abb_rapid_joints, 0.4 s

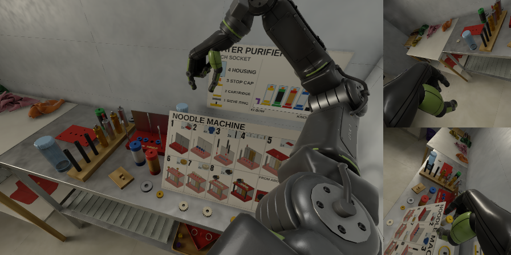R joints 101 85 -59 105 109 -95 8, 362 -377 1205, -9 11 -99, 92 39 -4, 20, tips 15 22 124, 15 72 126, 6 44 74, -10 40 66, -22 39 60. L joints 135 68 -103 120 93 -78 43, 421 256 1179, 1 0 -100, -98 17 -1, 19, tips 15 -23 125, 15 -70 125, 6 -43 75, -10 -40 66, -22 -39 59. Torso joints 430. Base. Head -44 40. Camera 81 -61 1409, 55 -54 -64, -70 -72 0
T_ROB_R: MoveAbsJ [101.5,84.5,-58.9,105.5,109.0,-95.2,8.4], vmax, fine, tool0;
T_ROB_R: g_MoveTo 20.4;
T_ROB_R: Set_thumb [15.4,22.2,124.1];
T_ROB_R: Set_index [15.3,71.6,125.6];
T_ROB_R: Set_middle [6.0,43.8,74.5];
T_ROB_R: Set_ring [-9.8,39.9,66.4];
T_ROB_R: Set_little [-21.7,39.0,59.5];
T_ROB_L: MoveAbsJ [134.9,67.8,-103.5,119.6,93.4,-78.4,42.9], vmax, fine, tool0;
T_ROB_L: g_MoveTo 18.9;
T_ROB_L: Set_thumb [14.7,-22.8,124.7];
T_ROB_L: Set_index [15.3,-70.3,125.5];
T_ROB_L: Set_middle [6.4,-43.2,74.6];
T_ROB_L: Set_ring [-9.8,-40.3,66.0];
T_ROB_L: Set_little [-21.7,-39.2,59.4];
Set_torso [430.1];
Set_base [0.0,0.0,0.0];
Set_head [-44.3,39.9];

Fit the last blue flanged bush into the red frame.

T_ROB_R: MoveAbsJ [101.4,86.7,-57.0,94.8,114.6,-103.2,-4.2], vmax, fine, tool0;
T_ROB_R: g_MoveTo 20.5;
T_ROB_R: Set_thumb [15.4,22.9,124.2];
T_ROB_R: Set_index [15.8,71.1,125.9];
T_ROB_R: Set_middle [6.0,43.8,74.7];
T_ROB_R: Set_little [-21.5,39.0,59.6];
T_ROB_L: MoveAbsJ [134.8,67.8,-103.5,119.5,93.4,-78.4,42.9], vmax, fine, tool0;
T_ROB_L: g_MoveTo 18.8;
T_ROB_L: Set_thumb [14.8,-22.9,124.8];
T_ROB_L: Set_index [15.2,-70.3,125.5];
T_ROB_L: Set_middle [6.4,-43.2,74.8];
T_ROB_L: Set_ring [-9.8,-40.3,66.1];
T_ROB_L: Set_little [-21.4,-39.4,59.1];
Set_head [-44.2,39.9];
